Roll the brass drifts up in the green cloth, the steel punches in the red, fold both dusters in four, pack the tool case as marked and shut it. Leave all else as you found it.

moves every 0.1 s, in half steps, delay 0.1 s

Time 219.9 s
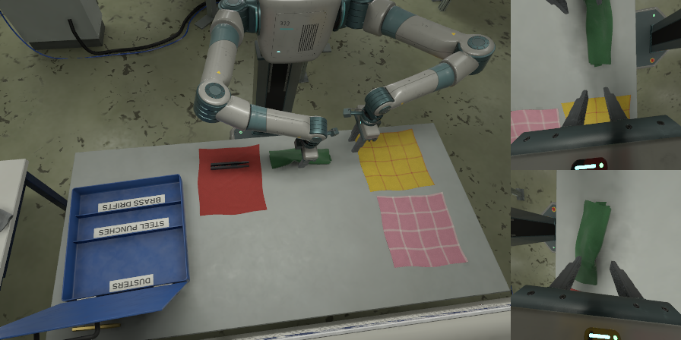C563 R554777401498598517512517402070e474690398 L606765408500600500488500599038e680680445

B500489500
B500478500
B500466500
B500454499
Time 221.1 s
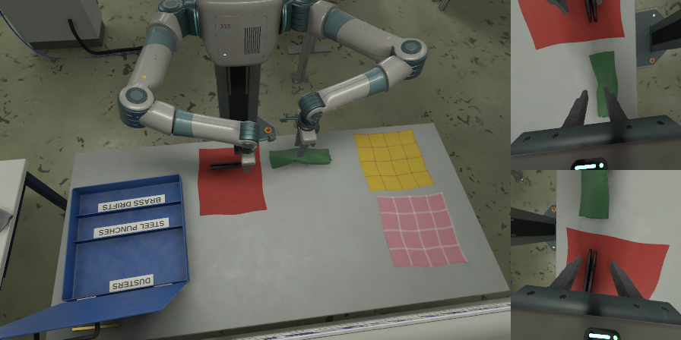C563 R494778394498598517511517402070e414690392 L545765400501600500488500599038e620680437

B500452499
R503498502500500500500 B500462499
B500473499
B500485500
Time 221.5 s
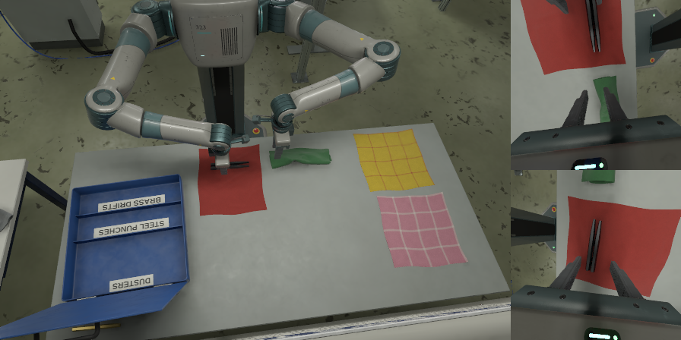C563 R476778391498598517511517402070e396690390 L527765398501600500489500599038e603680434

hold
hold
hold
hold
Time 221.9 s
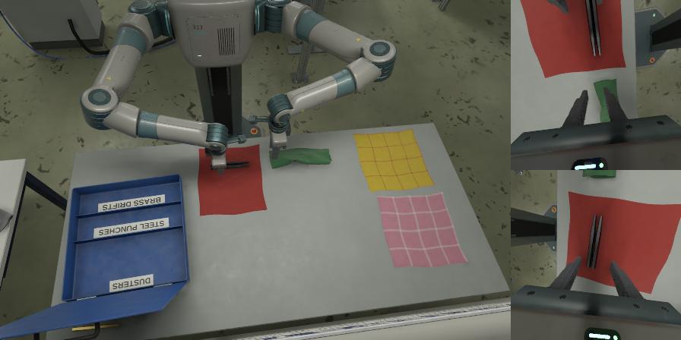C563 R476777392498598517511517402070e395690390 L528765398500600500489500599038e602680435

hold
hold
hold
hold
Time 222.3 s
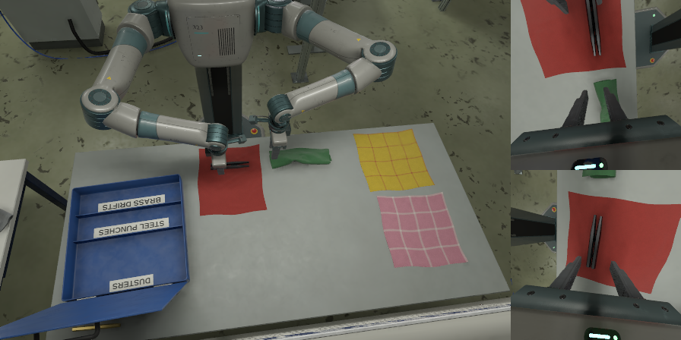C563 R476777392498598517511517402070e395690390 L527765398500600500489500599038e601680434

hold
R492502514497500501494 L486508513
R484506528494500499484 L468518524500500500497
R472512546489500499500 L447534541
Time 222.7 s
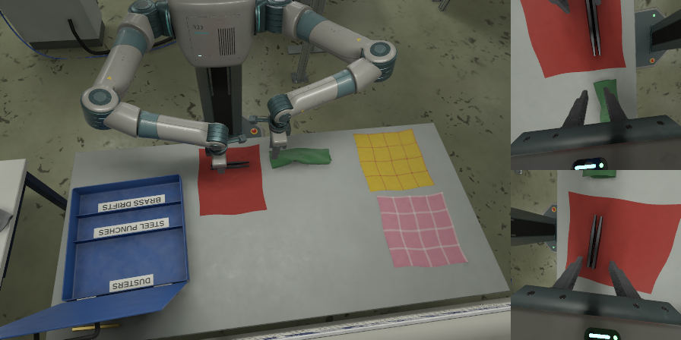C563 R475778393498599516511517402054e395690390 L526766399500600500489500599035e601680434

R464516560488500498490 L430544552
R459518569485500498500 L419552563
R457520572485500498489 L416556565500500500496
R458520575483500497500 L415558567
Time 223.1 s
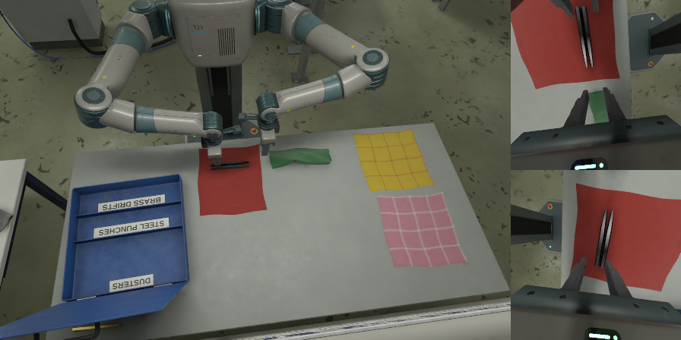C563 R470781402499600509511509401033e390689391 L515773407501600500489500599031e594684427

R459522573485500498497e479500504 L417560566e431540443
R465526563488500498500 L430560555e439544452
R474534547491500500500 L447560541e450544463
R483542530494500499500 L468560525e470548476
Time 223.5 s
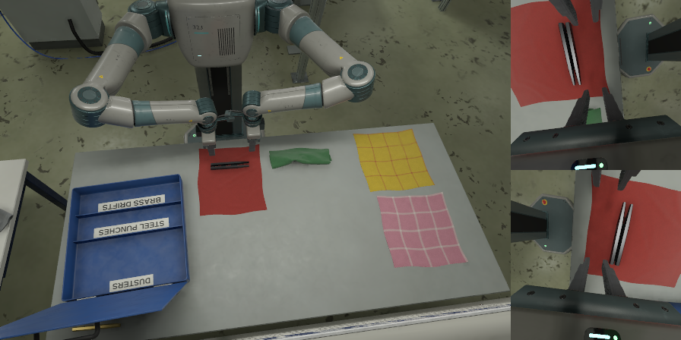C563 R465785411500600501511501401030e387690391 L504783416501600500489500599031e584690419

R493546517 L483560514e483546486
R498542508 L493550508e490540492
R500534504 L498540503e497528496
L500524504e503518499
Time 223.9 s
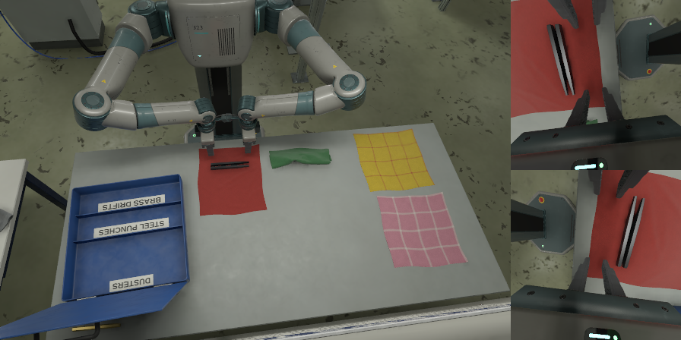C563 R464791413500600500511500401030e388694391 L502791417500600500489500599031e582696417

R498510503
hold
R499500502
hold
hold
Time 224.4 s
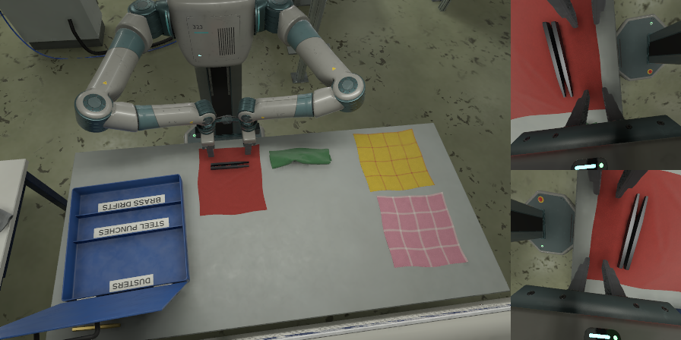C563 R464793413500600500511500401030e388695391 L502793417500600500489500599031e581697417

hold
hold
R501498503
L500498500
R502498501
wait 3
R498502503 L498504503
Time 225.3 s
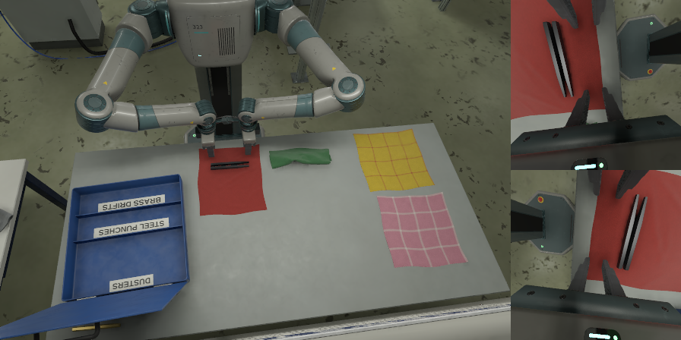C563 R464793413500600500511500401030e388695391 L502793417500600500489500599031e582697417

R498508503502498501500 L498508503
R496512503 L498512503
R496512503 L499512502
R498508503500500500500
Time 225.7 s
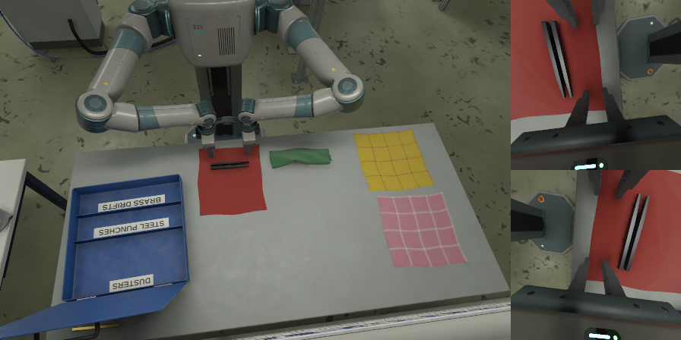C563 R464794413500600501512501401030e388696391 L502794417500600500489500599031e581699417

hold
hold
L500500504500500500497
R499500502 L500500504502500501496
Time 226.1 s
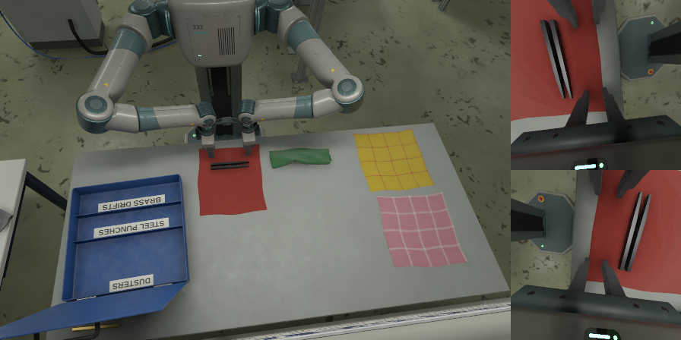C563 R464795413500600500511500401030e388697391 L502795417500600500489500599028e581699417

hold
L499498502500500500503
hold
hold
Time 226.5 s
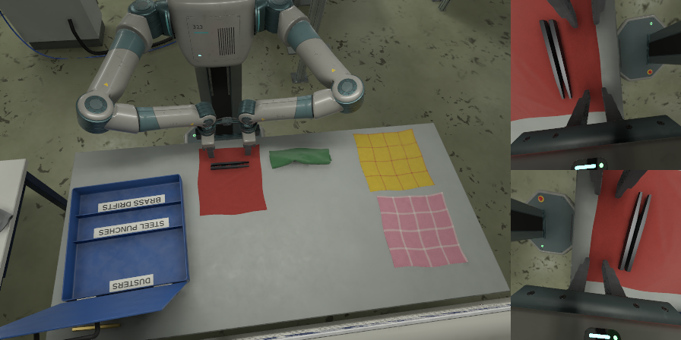C563 R464795413500600500511500401030e388697391 L502795417500600500489500599030e581699417

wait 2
L499502502
R499502502 L499504502
L499506502
R499504502
hold
R499504502500500500496 L499506502500500500496
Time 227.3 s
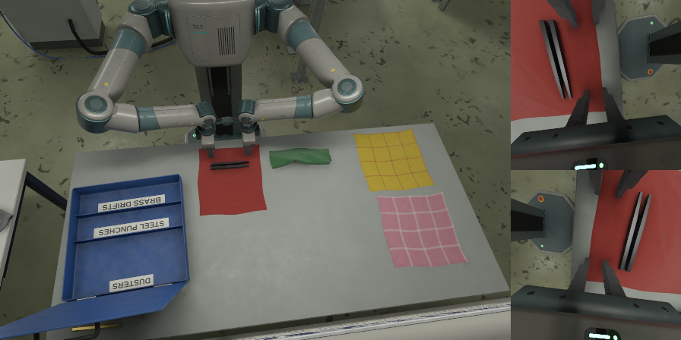C563 R464795413500600500511500401030e388697391 L502795417500600500489500599030e581699417

R500504500 L500504500
R500504500500500500493 L500504500500500500496
R501504498 L501504498
R499504497500500500497 L502504497500500500496
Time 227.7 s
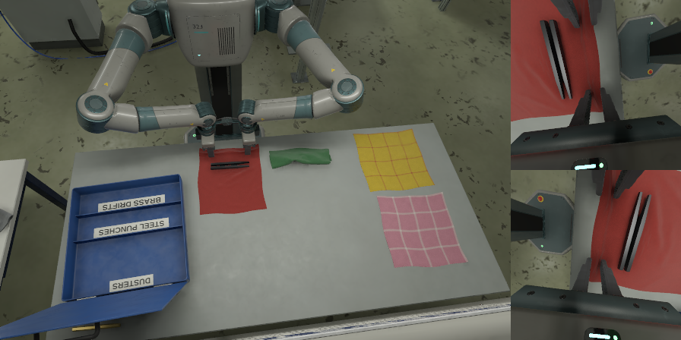C563 R464795413500600500511500401022e388697391 L502795417500600500489500599023e581699417

R500504496 L500504496
R500502496500500500496 L501504494500500500496
R500504496
R500504496500500500496 L500504496500500500496
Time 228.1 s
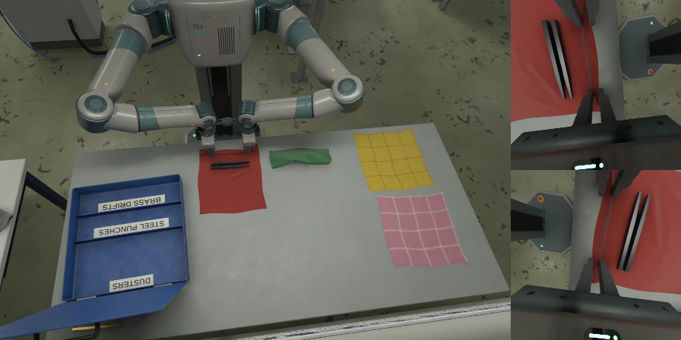C563 R464795413500600500512500401015e388697391 L502795416500600500489500599015e581699417

R500504496 L502504497
R499502493500500500497 L503504495500500500497
R499504493 L501504494
R499504493500500500497 L501504494500500500497
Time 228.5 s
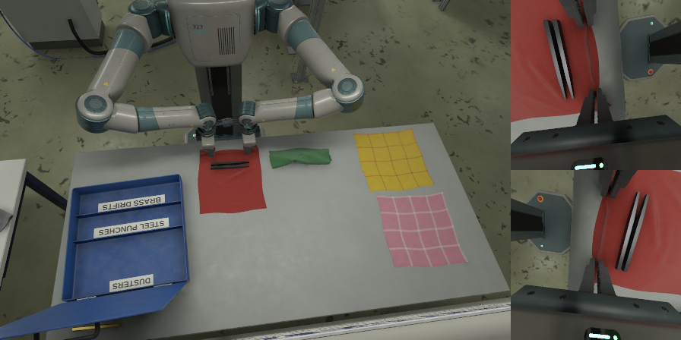C563 R464795412500600500512500401007e388697391 L502795416500600501489499599007e582699417

hold
R500504496 L502504497
R500504496 L503504495
R500504496 L501504494
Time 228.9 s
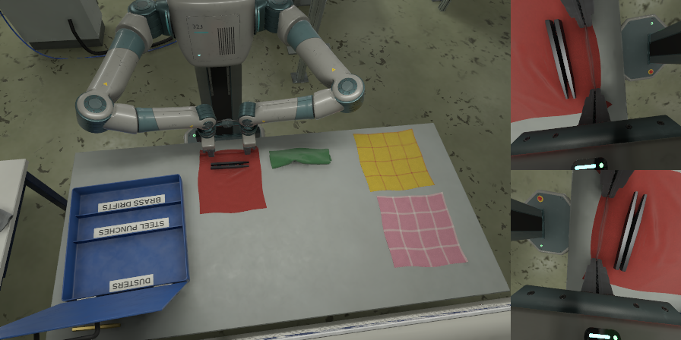C563 R464795411500600501512501401002e388697391 L502795415500600501489499599002e582699417

R500504496
hold
hold
R498502499
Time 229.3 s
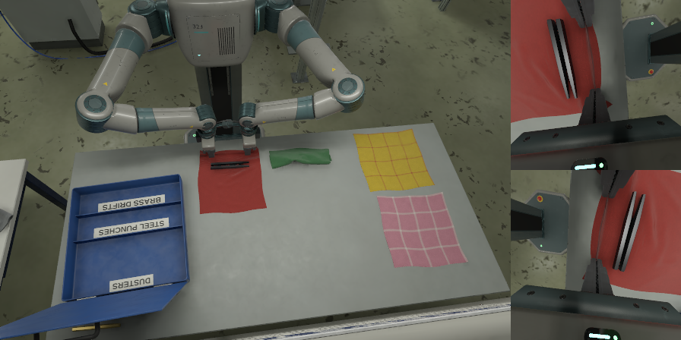C563 R464795410500600501512501401002e388697391 L502795414500600501489499599002e582699417

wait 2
R498496499503500502500 L502498501504500500500
R499490497510502503500 L503490499511500501500
R498482495519502504500 L503480495520500502500
R500472491526502503500 L502472492526500503500
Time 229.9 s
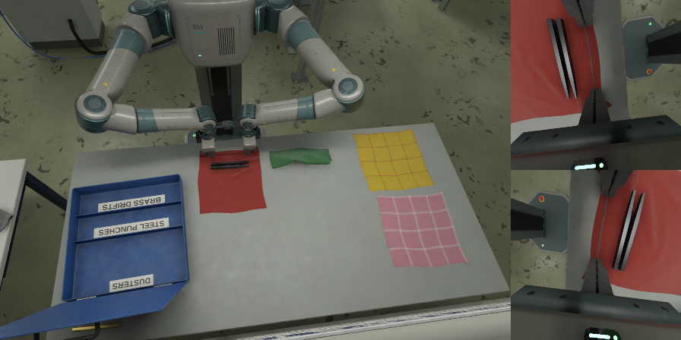C563 R464794410499600505511505401002e387696391 L502794414499600505489495599002e582698418

R501468489532500504500 L501468489530500503500
R502468485535500503500 L502468488532500504500
R503472483535500503500 L502472485534500505500
R502476480535500503500 L502476480534500505500
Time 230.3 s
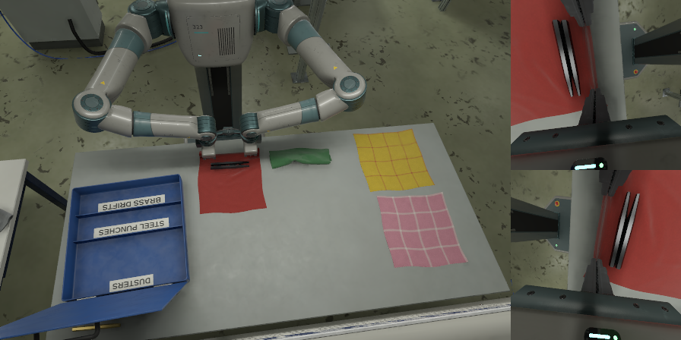C563 R464790407497598522511522403002e386696391 L503790412497598521489479597002e582697418

R503480479535500503500 L502480480535500503500
R503482479535500503500 L501482478535500503500
R504484477534500505500 L502484476535500503500
R503488474532500504500 L503486474534500505500
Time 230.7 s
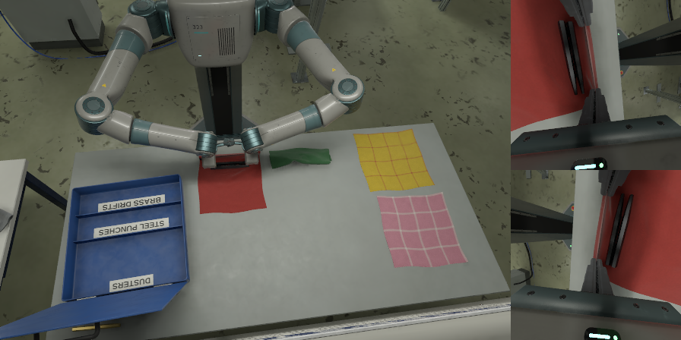C563 R465787404495592539510539409002e388700391 L503787408496592539490461592002e580700416

R504492472532500504500 L502492471534500505500
R505498471532500504500 L503496470534500505500
R504500468532500504500e551538494 L503502470532500504500
R504504468532500504500e558540495 L504504468532500504500e445536476
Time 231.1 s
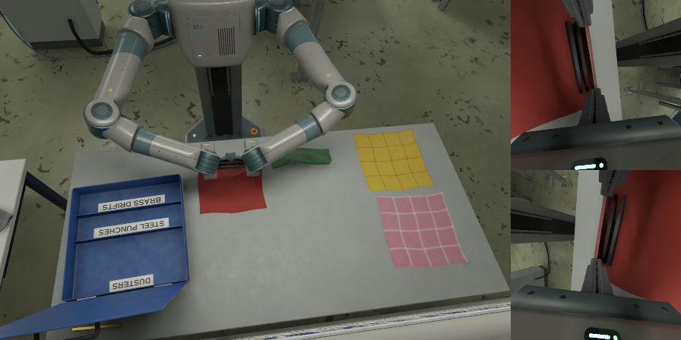C563 R465786399493584554509555417002e393705390 L504786403493583555491445583002e575705414

R504506468532500504500e564542497 L504506468530500503500
R504508468532500504500 L504508468530500503500
R501512469529500505500 L503510470529500502500
R503512470528500504500 L503512470528500504500
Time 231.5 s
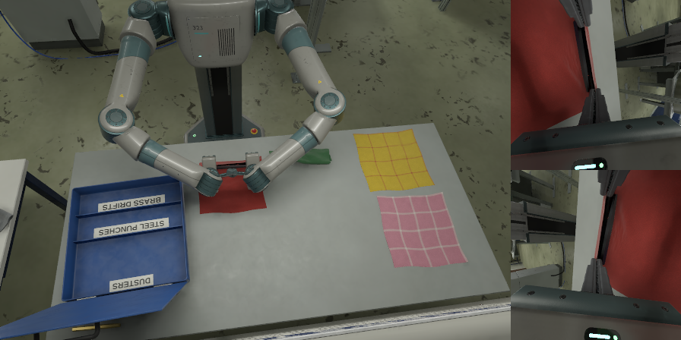C563 R466788394492573568508569428002e402711390 L504788398492573568492432573002e566710411

R503510474521500503500 L503510474523500504500
R502508480515500502500 L502508480517500503500
R500504491509500500500
hold
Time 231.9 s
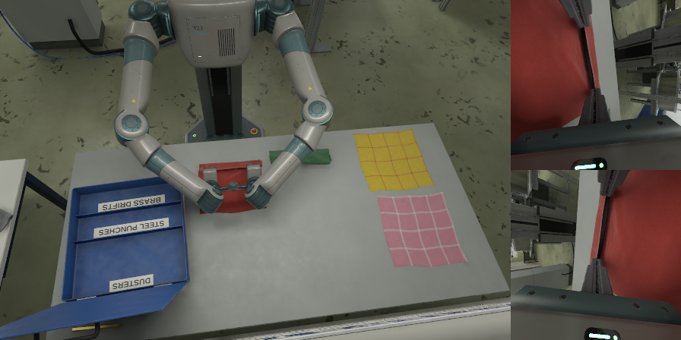C563 R466789390491565575507576435002e410717390 L505789394490565575493424565002e559716409

R499500502502500501500
hold
hold
hold
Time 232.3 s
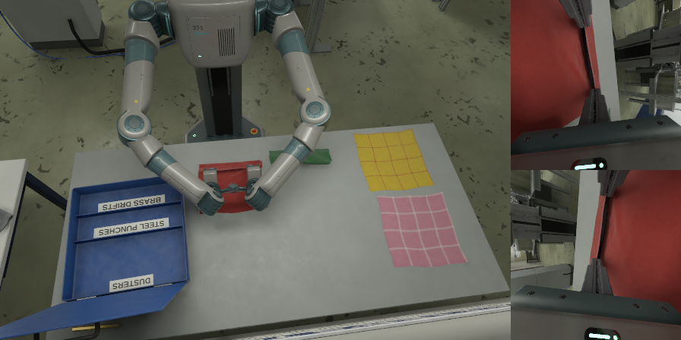C563 R466789390491565576507576436002e411717390 L505789394490565575493424565002e558716409

R499498502
hold
R499498502500500500508 L501498503500500500508
hold
R498498503 L501498503
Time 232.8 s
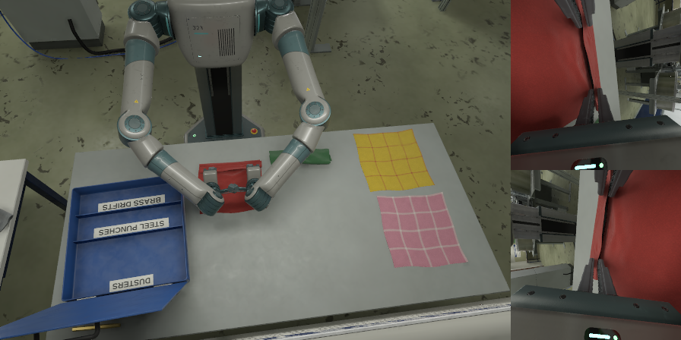C563 R466789390491565576506576436010e411717390 L505789394490565575493424565010e558716409

R500498504
R499498502500500500510 L499498502500500500510
R501498498 L501500498
R501498494500500500512 L501498494500500500512
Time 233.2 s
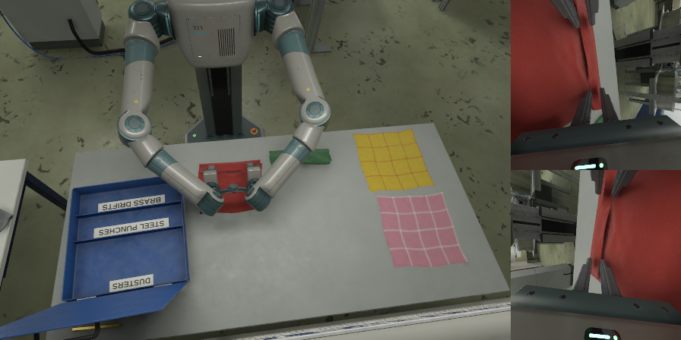C563 R466789390491564576506576436020e411717390 L505789394490565576493424564020e558716409

R502498488 L502498488
R503492483500500500506 L501492482500500500506
R503486479 L503486479
R501484482 L501484482
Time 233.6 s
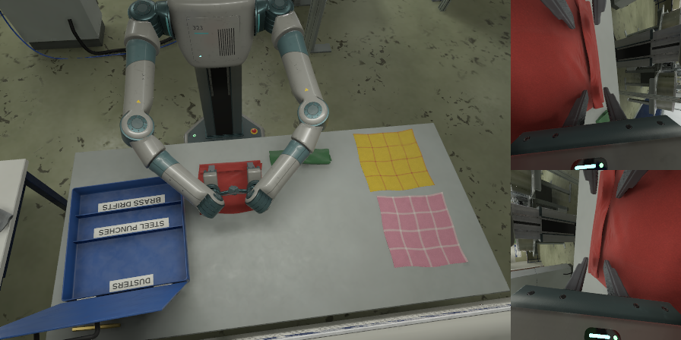C563 R467789387491564576506577436038e413718391 L505789391490565576493424564038e556717408

L501486489
hold
hold
hold
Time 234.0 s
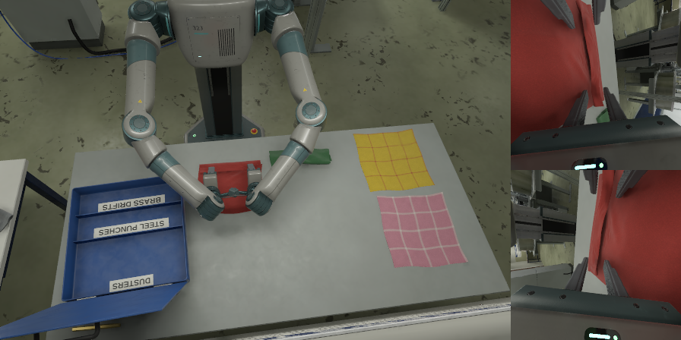C563 R467787385491564576506577436038e414717391 L505787390490565576493424564038e555716408

hold
R496490500491500500500 L497492501494500499500
R491482500483500497500e470464492 L496486500488500498500
R485468498471500495500 L493476501479500497500
R480458498462500495503 L490468501471500495503e538444505
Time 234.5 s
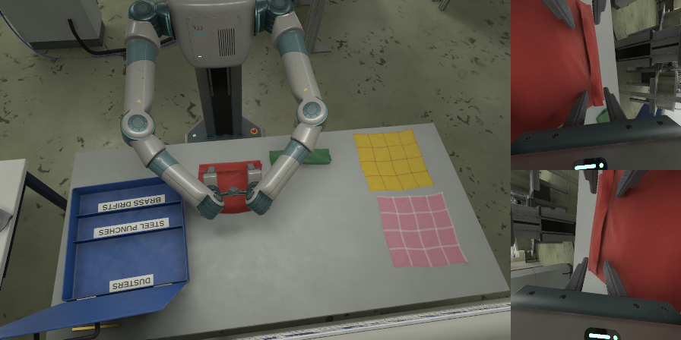C563 R466786385491568573507574433038e410712390 L505787389491567574493426567038e557713408

R477454501456500493500 L489466503466500495500e543436508
R476456502454500493500 L485470506464500494500
R479464504454500493500 L482478508465500497500
R482474504454500493500 L475486511465500497500
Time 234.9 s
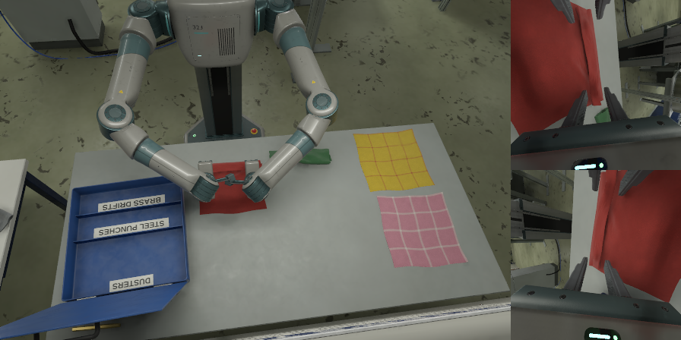C563 R463780385493583556509556418041e396699390 L503782389493579561491439578041e564704409

R486482504453500494500 L472492514465500497500
R486486504453500494504 L469498519463500496503
R487488507453500494500 L468502521463500496500
R486486508454500493500 L467502523463500496500e512464507
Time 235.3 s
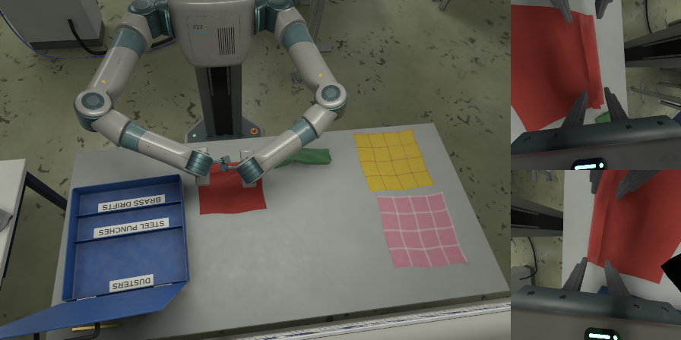C563 R461777385495594533510534406045e386691391 L499781391495589545490455589044e569698411

R486486508454500493500e455454516 L465504522463500496500e505466503
R486488508454500493503 L466502520463500496503e499464502
R486484508454500493500 L466502520465500497500
R488486509453500494500 L465502522464500498500
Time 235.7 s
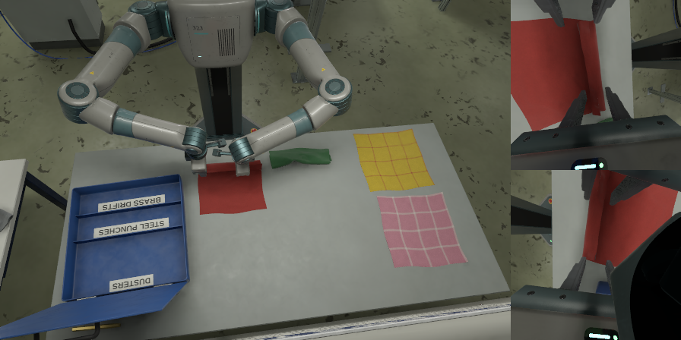C563 R459776386499600509511509401048e378684394 L494782394498596527489473596047e569692411

R488484509455500495500e478464511 L467502523464500498500
R488484509455500495500 L468500521465500497500
R489486508462500495500 L471500518470500497500
R492490507471498495503 L476500514476500498500
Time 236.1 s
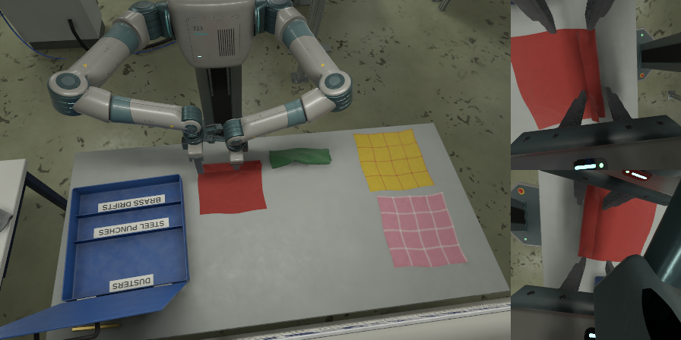C563 R457774387501599484511484402048e375679396 L489783397499600509489491599047e567687411

R495494504481498496500 L485500510
hold
R501496503496500500500
hold
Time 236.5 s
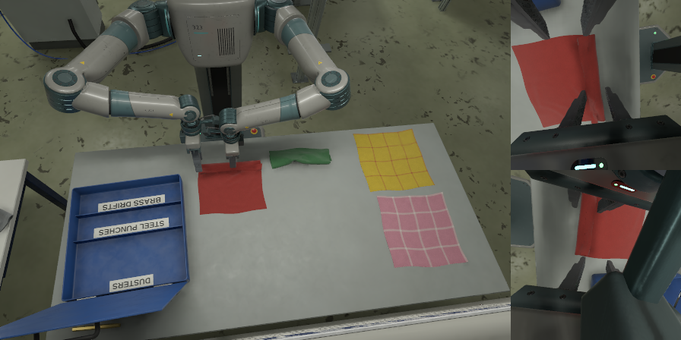C563 R456773387503597474511474404051e374679396 L487783398500600500489500599047e566686410

hold
hold
R501498503
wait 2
L502508501494500499500
L503520499488500498500
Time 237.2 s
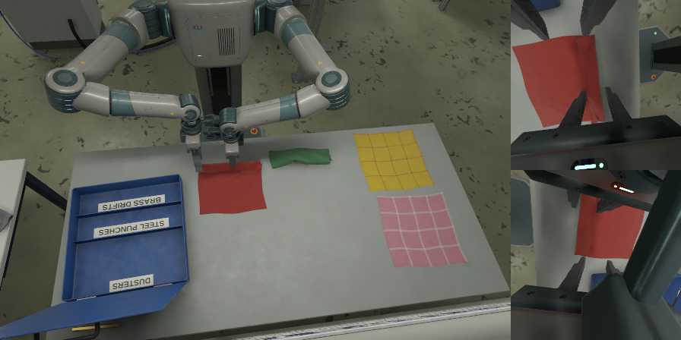C563 R456773387503596474511474404051e375679396 L487783398500600500489500599047e566686410

L503534499481502496500
L503542499477502496500
L502542501479502497500
L500534500485500498500
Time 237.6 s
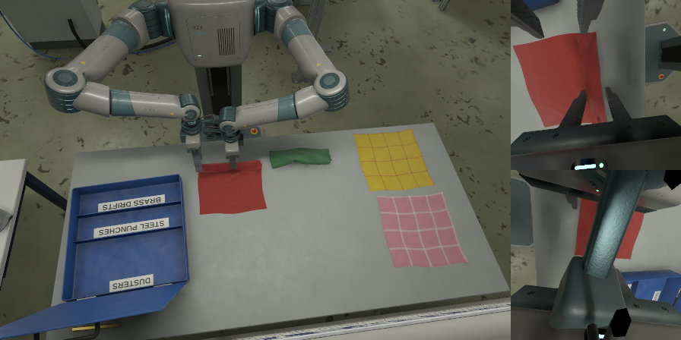C563 R456773387503596474511474404051e375679396 L487788398502600491489509599047e564689409

L500528500491500500500
L500522500
L502518501
L502512501
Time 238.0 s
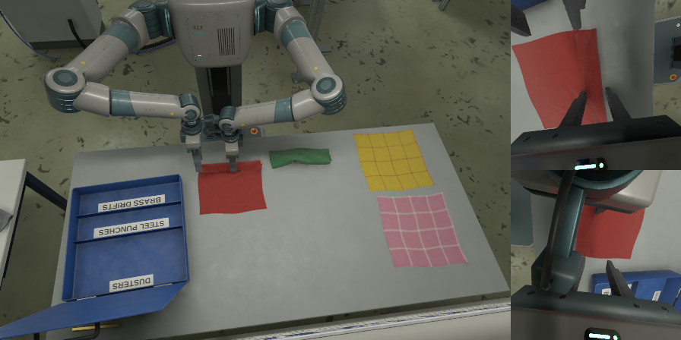C563 R456773387503596474511474404051e375679396 L487792398502599486489514598047e563691409

hold
hold
hold
L501500503500500500495
